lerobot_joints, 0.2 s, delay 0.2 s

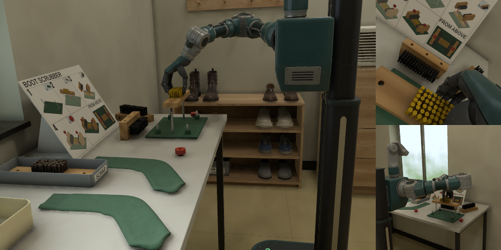R joints 107 59 -106 125 68 -64 71, 486 -126 915, -9 11 -99, 99 8 -8, 40, tips 15 18 124, 21 73 125, 4 74 125, -12 73 122, -27 71 109. Torso joints 600. Base. Camera 122 1235 1176, 22 -94 -27, -97 -22 -5
{"j1.pos": 106.6, "j2.pos": 59.0, "j3.pos": -106.3, "j4.pos": 125.3, "j5.pos": 68.2, "j6.pos": -64.1, "j7.pos": 70.8, "grip.pos": 42, "thumb_x.pos": 14.9, "thumb_y.pos": 18.3, "thumb_z.pos": 124.3, "index_x.pos": 21.1, "index_y.pos": 73.4, "index_z.pos": 125.3, "middle_x.pos": 4.4, "middle_y.pos": 73.5, "middle_z.pos": 125.3, "ring_x.pos": -12.3, "ring_y.pos": 73.1, "ring_z.pos": 121.5, "little_x.pos": -26.9, "little_y.pos": 71.5, "little_z.pos": 108.7, "t1.pos": 600.4, "forward.pos": 0.0, "left.pos": 0.0, "turn_left.pos": 0.0}

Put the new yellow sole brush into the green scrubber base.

{"j1.pos": 105.9, "j2.pos": 59.0, "j3.pos": -106.5, "j4.pos": 125.5, "j5.pos": 67.0, "j6.pos": -64.0, "j7.pos": 71.9, "grip.pos": 26, "thumb_x.pos": 14.8, "thumb_y.pos": 52.5, "thumb_z.pos": 113.4, "index_x.pos": 20.6, "index_y.pos": 54.8, "index_z.pos": 120.4, "middle_x.pos": 4.8, "middle_y.pos": 62.8, "middle_z.pos": 122.2, "ring_x.pos": -11.9, "ring_y.pos": 68.9, "ring_z.pos": 120.7, "little_x.pos": -26.4, "little_y.pos": 68.9, "little_z.pos": 108.9, "t1.pos": 600.5, "forward.pos": 0.0, "left.pos": 0.0, "turn_left.pos": 0.0}
